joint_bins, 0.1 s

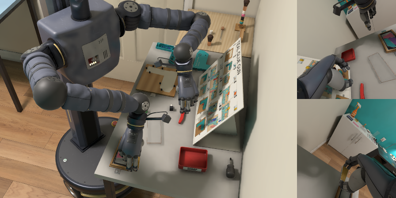R joints 115 22 -128 107 -99 86 -38, 518 -167 100, 0 0 -100, 49 -87 0, 45, tips 16 16 124, 24 76 126, 7 75 126, -10 41 63, -21 40 57. L joints 72 53 -70 125 64 -70 36, 480 129 133, 0 0 -100, -82 57 0, 29, tips 15 -25 125, 23 -68 126, 6 -69 126, -10 -40 66, -21 -39 60. Torso joints 611. Base. Camera 1003 -591 1099, -49 49 -72, 71 71 0

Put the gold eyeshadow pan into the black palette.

130 141 127 144 109 119 109 78 128 128 128 128 128 128 128 128 128 128 128 128 128 128 128 128 128 128 128 129 128 128 77 128 128 128 128 128 128 128 128 128 128 128 128 128 128 128 127 128 128 128
